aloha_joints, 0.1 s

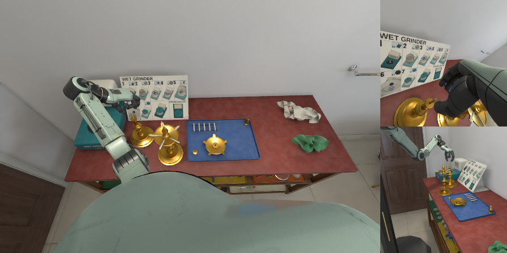R joints -16 38 80 -44 -113 72, 708 47 297, 1 -4 -100, 25 -97 4, 41, tips 19 26 149, 31 86 150, 8 86 150, -13 48 78. Torso joints 752. Base. Head -23 57. Camera 94 -28 939, 50 -22 -84, -40 -92 0
[-0.288, 0.668, 1.398, -0.761, -1.964, 1.263, 0.35, 0.019, 0.026, 0.149, 0.031, 0.086, 0.150, 0.008, 0.086, 0.150, -0.013, 0.048, 0.078, 0.752, 0.000, 0.000, 0.000, -0.410, 0.991]

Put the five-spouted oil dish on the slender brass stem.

[-0.286, 0.670, 1.422, -0.761, -1.969, 1.230, 0.36, 0.019, 0.026, 0.149, 0.031, 0.086, 0.150, 0.008, 0.086, 0.150, -0.013, 0.048, 0.080, 0.752, 0.000, 0.000, 0.000, -0.410, 0.991]
